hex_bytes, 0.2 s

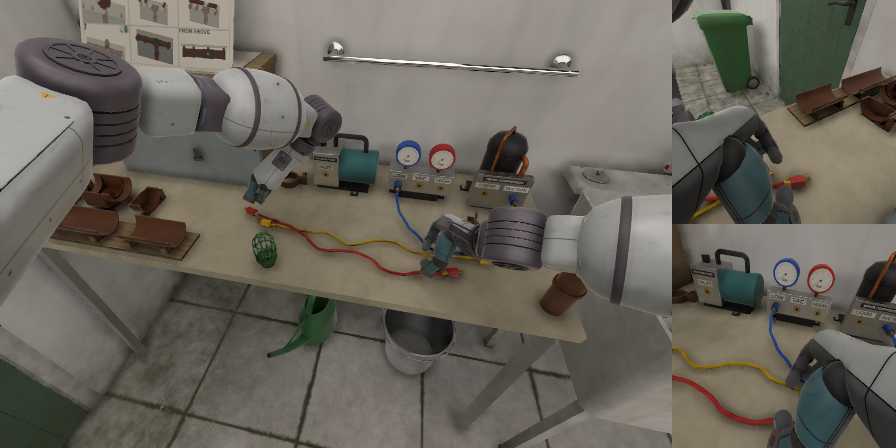R 200 544 464, -38 92 8, 29 4 96, 20, tips 24 30 133, 25 87 135, 9 54 93. L -199 513 669, -40 86 32, 46 -11 88, 20, tips 24 -30 133, 25 -86 135, 9 -54 93. Base. Head 16 43. Camera 593, 0 69 73, 100 0 0

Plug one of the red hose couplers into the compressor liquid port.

8388357758068189D8D5B8008008008008008008008008007F27ED8147AA7F87ECD4E800800800800800800800800800800800800800800
